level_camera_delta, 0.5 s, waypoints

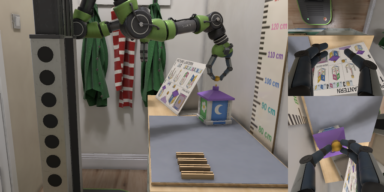R 328 163 1097, -12 99 -1, -99 -12 -3, 19, tips 0 -18 144, 12 19 146, -12 17 146. L 5 115 1420, 1 100 0, 10 0 99, 41, tips 0 30 145, 12 -28 147, -12 -28 146. Base. Camera 395, 0 23 97, 100 -1 0

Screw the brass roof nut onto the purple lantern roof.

R509507538501484499485t500518493i500483493m500486494 L500500500500500500499t500499500i500500500m500500500 B500500500
